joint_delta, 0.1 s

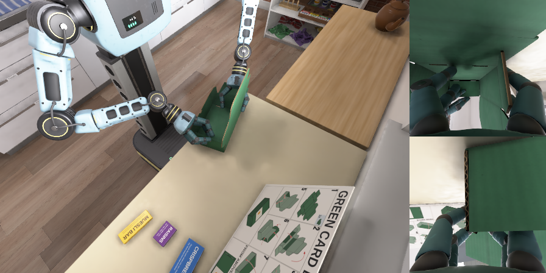R joints 10 43 -59 120 -27 -55 -15, 461 -110 808, 86 16 -49, -16 99 5, 15, tips 19 -9 131, 19 22 131, -19 16 130, -19 -6 130. L joints 77 54 -125 106 -17 2 -10, 435 97 770, 32 -70 -64, 92 40 2, 72, tips 18 45 131, 19 -43 130, -19 -41 131, -19 44 131. Torso joints 682. Base. Camera 718 -396 1443, -36 39 -85, 78 62 -5

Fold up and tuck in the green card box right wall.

R502499500499503499497485t500504498i500494498m500497499r500503498 L472498515494481479479498t500499500i500501502m500500500r500497500 T499 B500500500
